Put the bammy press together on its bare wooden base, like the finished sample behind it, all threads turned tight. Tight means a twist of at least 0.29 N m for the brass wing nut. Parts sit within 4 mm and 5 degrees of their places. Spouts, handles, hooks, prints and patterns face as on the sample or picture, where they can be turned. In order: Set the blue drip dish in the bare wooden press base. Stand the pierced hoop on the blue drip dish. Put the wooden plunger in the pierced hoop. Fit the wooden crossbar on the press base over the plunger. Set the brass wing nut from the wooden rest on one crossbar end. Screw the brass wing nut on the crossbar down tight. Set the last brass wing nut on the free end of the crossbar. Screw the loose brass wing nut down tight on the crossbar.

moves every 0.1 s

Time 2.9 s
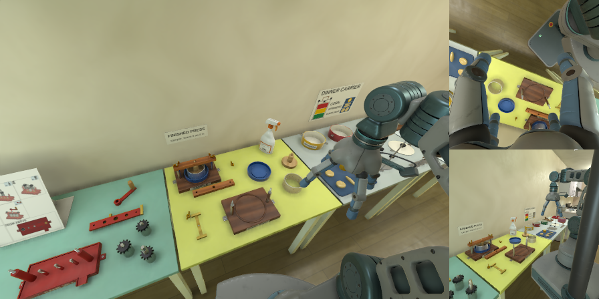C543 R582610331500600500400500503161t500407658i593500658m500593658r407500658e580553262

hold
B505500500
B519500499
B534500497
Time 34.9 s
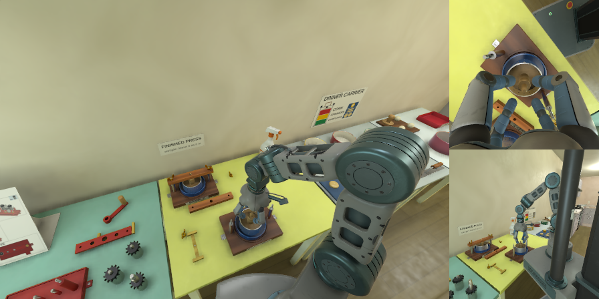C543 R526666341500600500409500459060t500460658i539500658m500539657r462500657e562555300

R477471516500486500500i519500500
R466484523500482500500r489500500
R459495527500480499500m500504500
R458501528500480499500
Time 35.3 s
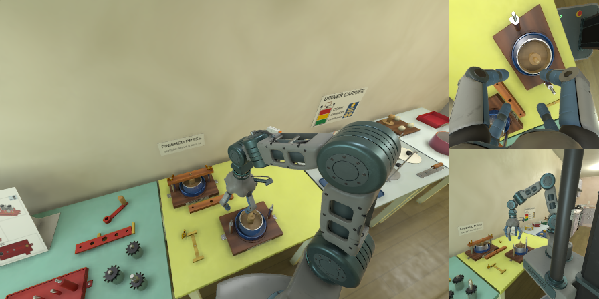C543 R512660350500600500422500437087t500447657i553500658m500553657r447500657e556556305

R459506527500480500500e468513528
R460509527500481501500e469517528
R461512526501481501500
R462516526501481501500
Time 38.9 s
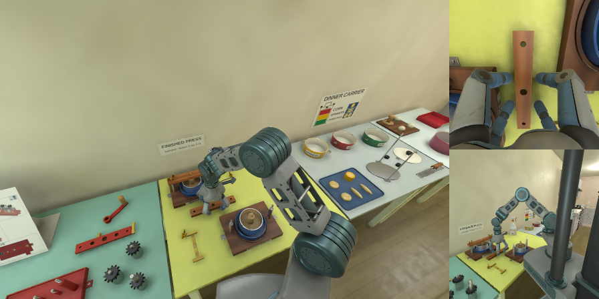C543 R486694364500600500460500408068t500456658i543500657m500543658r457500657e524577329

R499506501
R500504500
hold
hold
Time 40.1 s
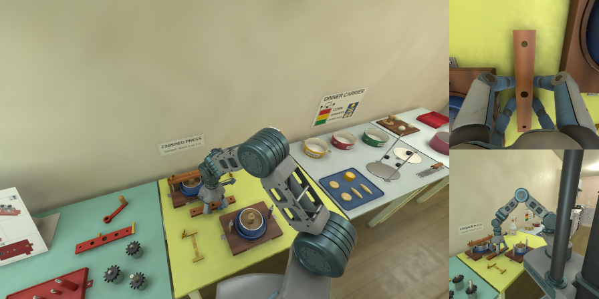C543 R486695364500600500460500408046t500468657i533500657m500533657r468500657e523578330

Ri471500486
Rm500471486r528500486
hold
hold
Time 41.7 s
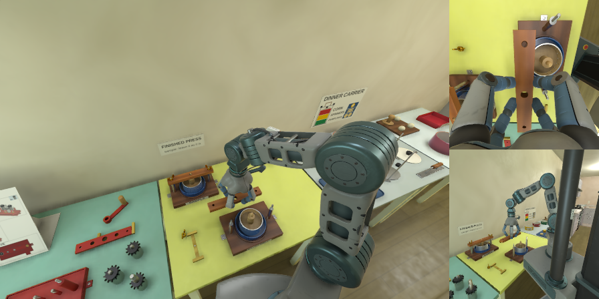C543 R513657348499600501460500408046t500468656i533500657m500533657r468500657e555556305

R545492473
R541502476
R527512484
R512516493
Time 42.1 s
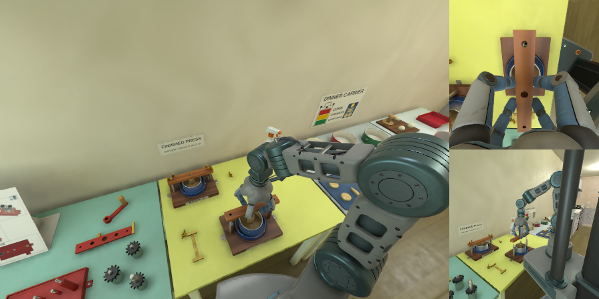C543 R527658340499600500460500408046t500468656i533500657m500533657r468500657e566553294

R502512498
hold
R500500500
hold
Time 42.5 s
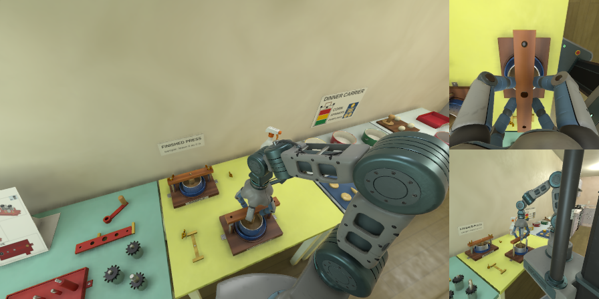C543 R527661340500600500460500408046t500468656i533500657m500533657r468500657e566554295

hold
R500502500t500518493m501470485
R500505500
R500506500
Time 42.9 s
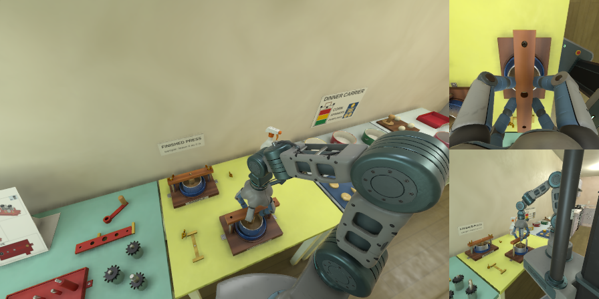C543 R527662340500600500460500408046t500468657i533500657m500533657r468500657e565554296

R500506500
R500507500
R500510500
R501513500
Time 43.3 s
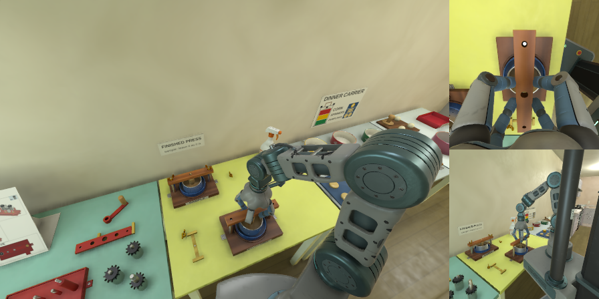C543 R527666340500600500460500408046t500468657i533500657m500533657r468500657e564554298

R501514500e495504507
R500512500e496505506
R500508500e497504504
R500504500
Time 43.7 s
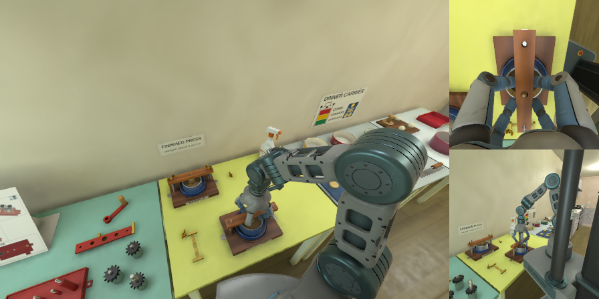C543 R528670340500600500460500408046t500468657i533500657m500533657r468500657e562556300

hold
hold
Rt500509497i485500494m501484494r515500494
Rt500499500i500500501m500499500r501500500
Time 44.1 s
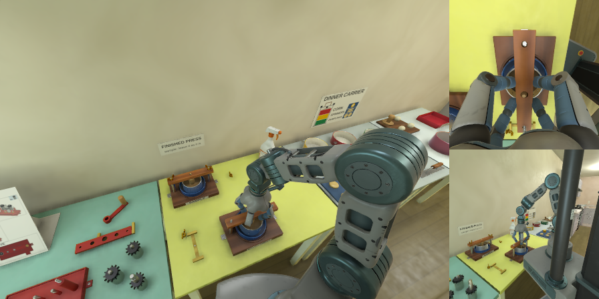C543 R528670340500600500460500408047t500468657i533500657m500533657r468500657e562556300

Rt500498500i502500500m500502500r498500500
R500501500t500496500i504500500m500504500r496500500
Rt500492500i508500500m500508500r492500500
Rt500491500i509500500m500508500r491500500
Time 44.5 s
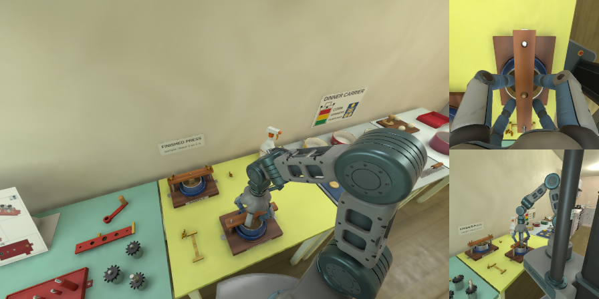C543 R528671340500600500460500408059t500461657i539500657m500539657r462500657e562556300

Ri506500500
Rt500498500i502500500m500502500r497500500
hold
Ri499500500
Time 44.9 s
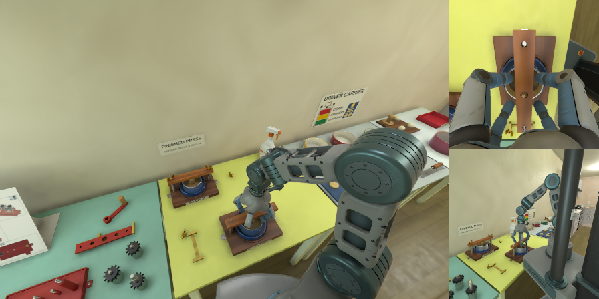C543 R528671340500600500460500408067t500457657i543500657m500543657r457500657e562556300

hold
hold
R500489500
R497479499500499499500
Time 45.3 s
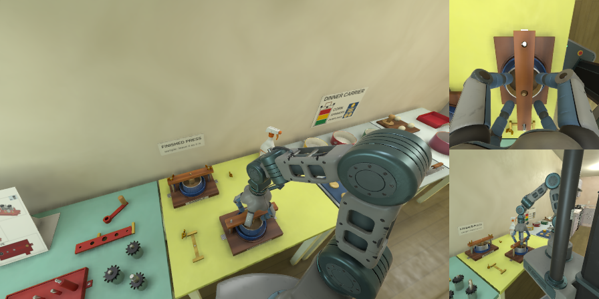C543 R528668340500600500460500408066t500458657i542500657m500543657r457500657e562555299

R483473498500497498500
R467475496499496497500m500499500
R453483494499495496500t500505499i492500498m500491498r508500498
R446491493499494496500t500500501i499500500m500499500r501500500
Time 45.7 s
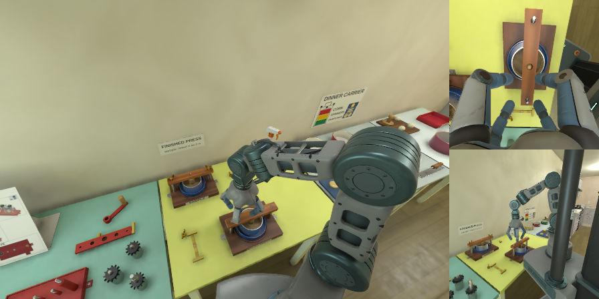C543 R513659338504600500466501406061t500460657i539500657m500539657r460500657e559554299

R443498493499494496500t500507498i489500497m500489497r511500497
R443502493499494496500t500499501i503500501m500503501r498500501
R444506492499494496500
R445509493499495497500
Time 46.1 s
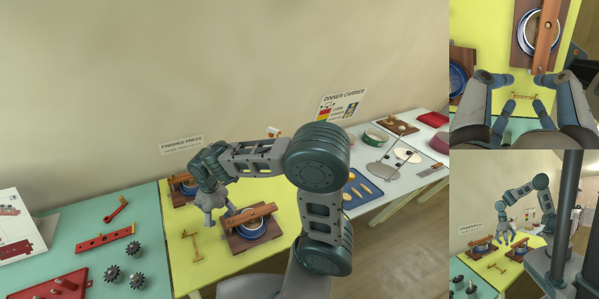C543 R489660334511599499475502403060t500460657i540500657m500539657r461500657e540557306

R445513493499495497500
R446516493499494497500t500499500e449520511
R448522493499494497500m500501500
R453527494499494497500
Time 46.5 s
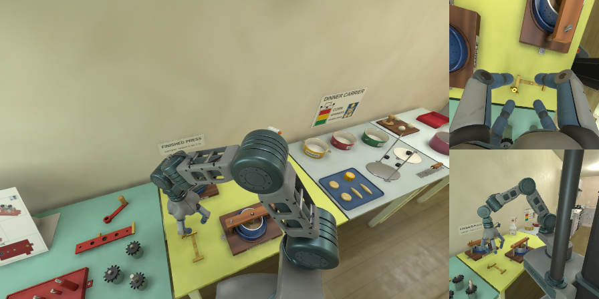C543 R467668331516599498483501402063t500459658i541500657m500541658r459500657e518566311

R462534495499494497500
R472538496499495498500
R486533498499497499500
R495524500
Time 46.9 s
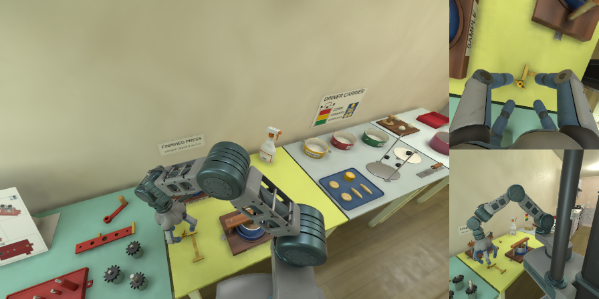C543 R458682330521598497489500401064t500459658i541500657m500541658r459500657e501575313

R500513501
hold
hold
hold
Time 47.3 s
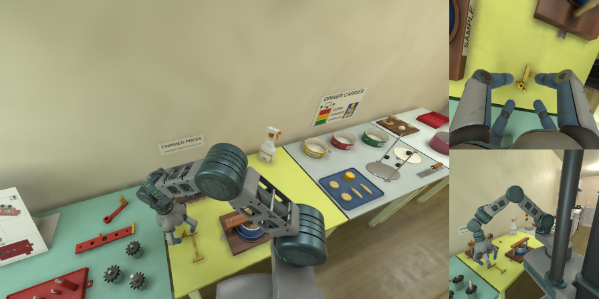C543 R457684330520598497489500401064t500459658i541500657m500541658r459500657e499577314

hold
R500506500500502500500t500505500i495500500m500495500r505500500
R499512501500503500500
R499516501500503500500t500505500i495500500m500495500
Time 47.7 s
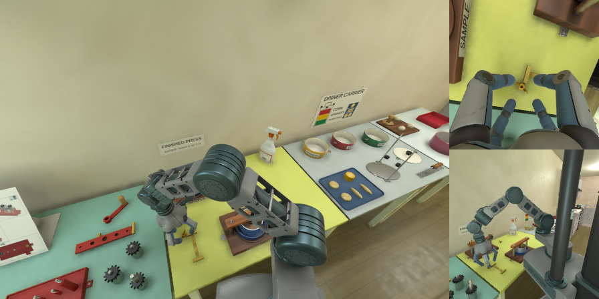C543 R457688330520598497486500401056t500463657i537500657m500537658r463500657e498578314

R499516500500503500500t500505500i495500500m500495500r505500500
R500515500t500502499i497500499m500497499r502500499
R500514500t500504498i494500498m500493498r506500498
Rt500501500i498500500m500498500r502500500
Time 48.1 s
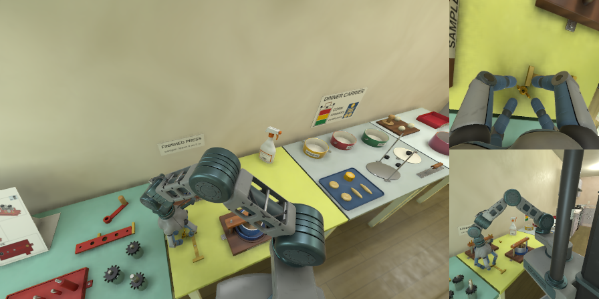C543 R457694330520598496484500401047t500467656i533500656m500532656r467500656e496582316

R500503500t500504500i495500499m500495499r505500499
R500500500t500503500
Rt500508501i492500501m500497501r507500501
Rt500503501i498500501m500498501r502500501
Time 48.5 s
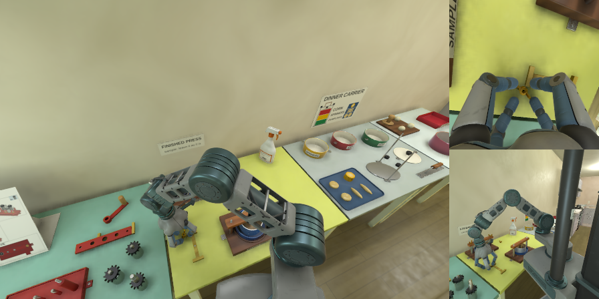C543 R457694330520598496484500401038t500472657i527500657m500529657r472500656e495582316

Rt500503500i498500501m500498501r502500501
Rt500503500i497500501m500496501r503500501
Ri497500500m500495500
Rt500503499i496500498m500496498r503500498
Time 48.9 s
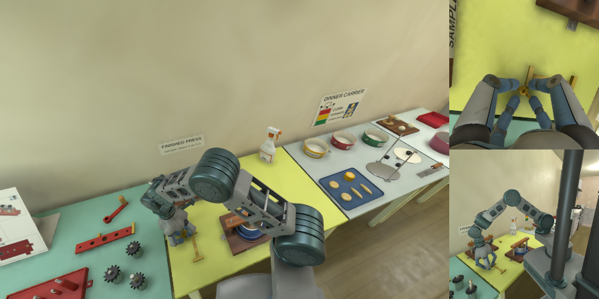C543 R457694330520598497484500401034t500474658i525500657m500527658r475500658e495582316

Rt500503498i496500498m500495497r504500498
Rt500506498i494500498m500493497r505500498
hold
hold
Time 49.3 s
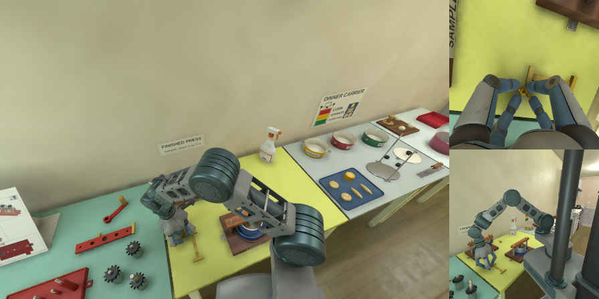C543 R457694330520598496484500401033t500476657i519500655m500527657r480500655e495582316

hold
hold
R500495500500501500500
R500489500501502500500
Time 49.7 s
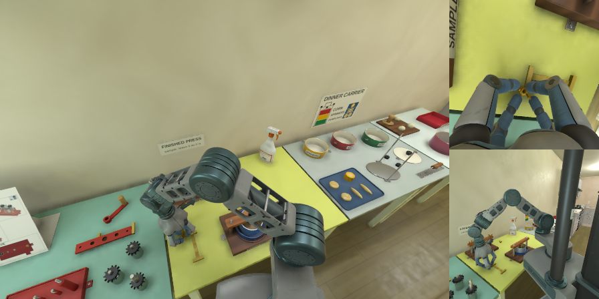C543 R457693330520598496483500401033t500476657i518500655m500527658r480500655e496582315

R502480500502507500500
R504472500502512500500
R510463501503515499500e522482495
R517457500503515499500
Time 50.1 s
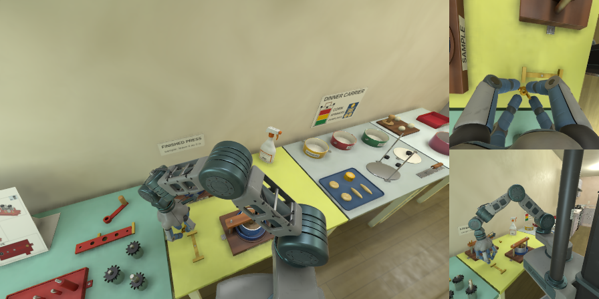C543 R460680330519598497466504406033t500476657i518500655m500527658r480500655e502575314

R525456500501515500500
R531459501500515501500
R537463502499515500500
R541467501499515500500
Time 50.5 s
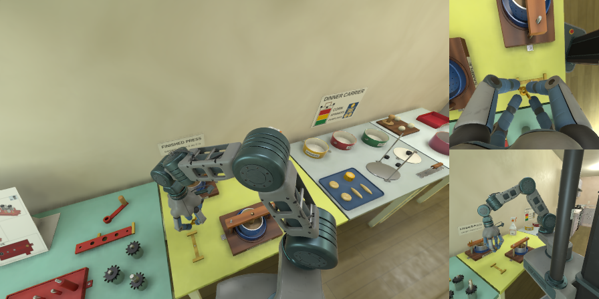C543 R473663331517598494446504416033t500476657i518500655m500527658r480500655e518565312

R544472501499515500500
R547477502499515500500
R549482502498515500500
R549488501498515500500
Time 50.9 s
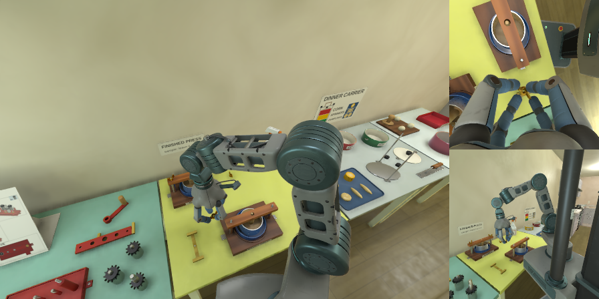C543 R493654331514598489429502429033t500476657i518500655m500527658r480500655e538558308

R546499501498514500500
R539508501499512500500
R524514502499507500500
R510516501
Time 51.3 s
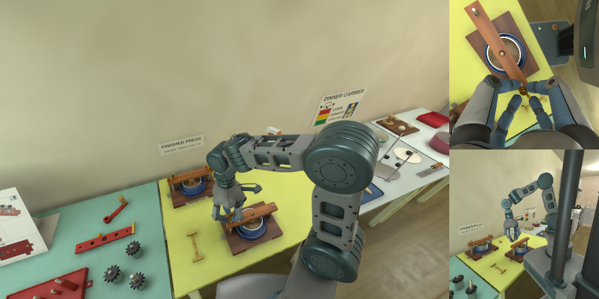C543 R506658332511598486420501440033t500476657i518500655m500527658r480500655e549556305

R502511500
hold
hold
hold
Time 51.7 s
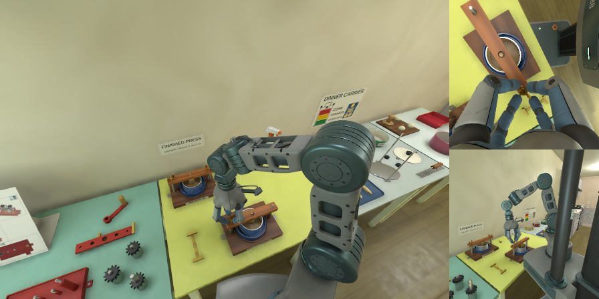C543 R507660332512598485420501440033t500476657i518500655m500527658r480500655e548556306

hold
R500502500
R500504500
R500506501
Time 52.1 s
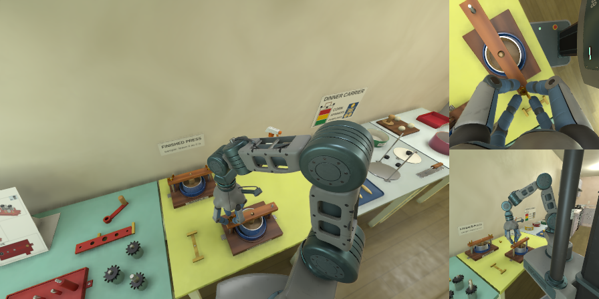C543 R507661332512598485420501440033t500476657i518500655m500527658r480500655e548557306

R500505501
R500505500
R500506499
R500506500
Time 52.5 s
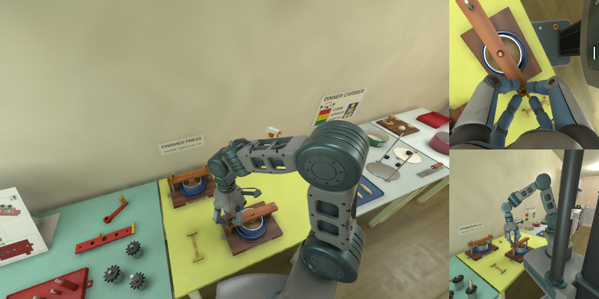C543 R507663332512598485420501440033t500476657i518500655m500527658r480500655e547557307

R500506500
hold
hold
hold
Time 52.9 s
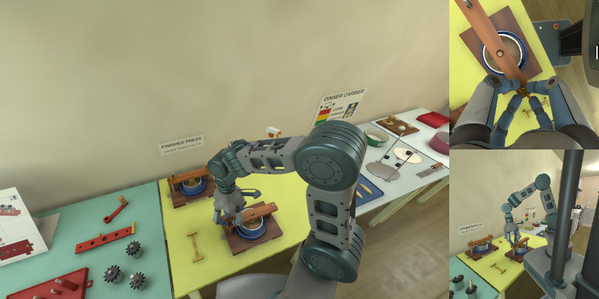C543 R507664332512598486420501440032t500476657i518500655m500527657r480500655e546557308

Rt500503499m500494498
Rt500501500m500498500
Rt500499500i501500500m500501500r499500500
Rt500497500i504500500m500503500r496500500
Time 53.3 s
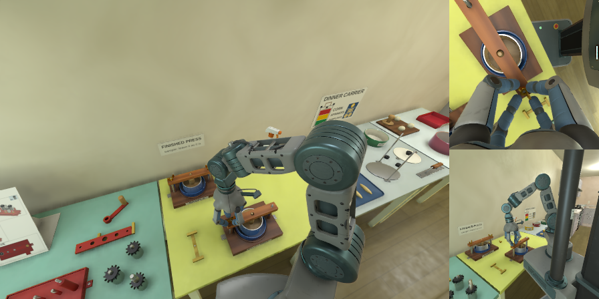C543 R507664332512598486420501440035t500475658i519500655m500528658r480500655e546557308

Rt500495499i506500500m500505499r494500500
Rt500484499i517500501m500515499r484500501
Rt500487500i517500502m500511500r484500502
Ri514500502m500507501
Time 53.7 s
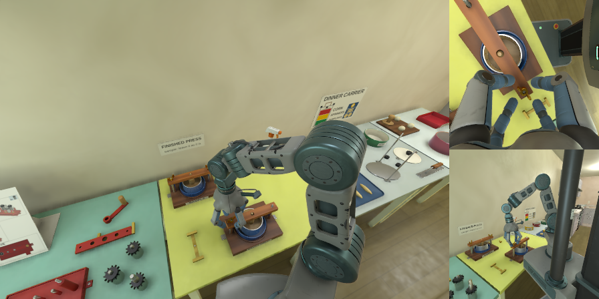C543 R507664332512598486420501440060t500461657i534500656m500540657r466500657e546557308

Rt500498500i508500501m500501500r493500501
hold
R501500502501500501500
R505502515504500503500
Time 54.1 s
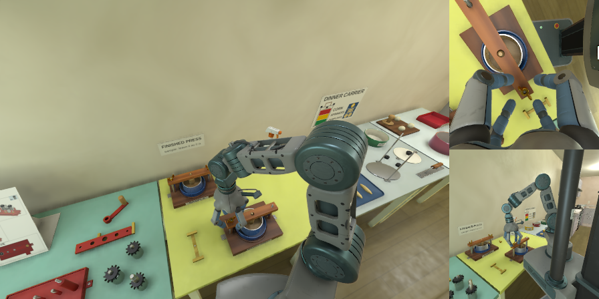C543 R507665333511598487420501440060t500460657i539500657m500539657r461500657e547557307

R510503526508500506500
R516502527510500508500
R520500519510500508500
R521499509506498505500
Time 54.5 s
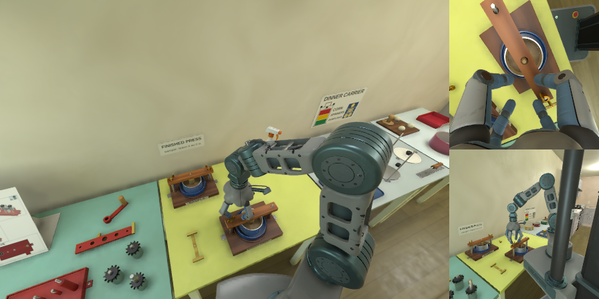C543 R513665343500600499420500440060t500460657i539500657m500539657r461500657e553556305

R520500502502495502500
R515500493501494500500
R510500485500494499500
R503500479500494499500
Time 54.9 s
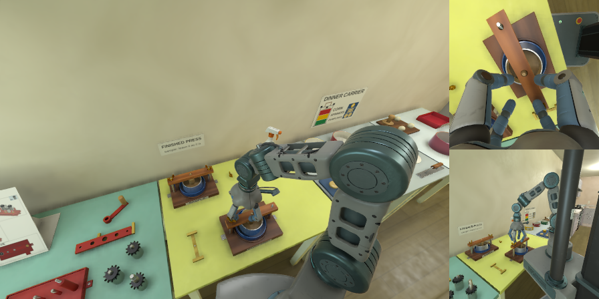C543 R519665340500600500425500433059t500460657i539500657m500538657r461500657e559555301

R495501478500493500500
R486500483500493500500m500503501
R480500490500494500500
R478500502500494500500m500504501
